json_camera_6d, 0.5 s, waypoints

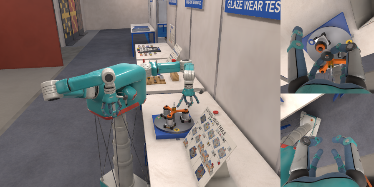R -151 108 1225, 4 92 39, -92 19 -35, 38, tips 0 -26 123, 26 0 123, 0 26 123, -25 0 123. L 335 77 1598, 5 92 39, 29 36 -89, 26, tips 0 20 110, 79 0 120, 0 -20 111, -80 0 121. Base. Camera 897, -4 -92 -38
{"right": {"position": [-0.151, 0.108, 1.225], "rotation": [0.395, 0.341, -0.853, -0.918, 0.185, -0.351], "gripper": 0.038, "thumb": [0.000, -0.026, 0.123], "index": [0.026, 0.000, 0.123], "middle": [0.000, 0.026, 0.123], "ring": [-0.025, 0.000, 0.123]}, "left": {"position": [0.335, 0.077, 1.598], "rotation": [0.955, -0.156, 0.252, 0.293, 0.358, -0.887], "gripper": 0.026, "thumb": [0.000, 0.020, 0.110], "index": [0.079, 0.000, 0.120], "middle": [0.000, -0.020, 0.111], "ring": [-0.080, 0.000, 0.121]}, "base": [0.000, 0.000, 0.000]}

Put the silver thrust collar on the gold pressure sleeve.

{"right": {"position": [-0.151, 0.108, 1.225], "rotation": [0.395, 0.339, -0.854, -0.918, 0.183, -0.351], "gripper": 0.037, "thumb": [0.000, -0.025, 0.123], "index": [0.026, 0.000, 0.123], "middle": [0.000, 0.025, 0.123], "ring": [-0.025, 0.000, 0.123]}, "left": {"position": [0.242, 0.057, 1.620], "rotation": [0.955, -0.156, 0.254, 0.295, 0.366, -0.883], "gripper": 0.012, "thumb": [0.000, 0.014, 0.107], "index": [0.079, 0.000, 0.121], "middle": [0.000, -0.012, 0.106], "ring": [-0.084, 0.000, 0.118]}, "base": [0.000, 0.000, 0.000]}
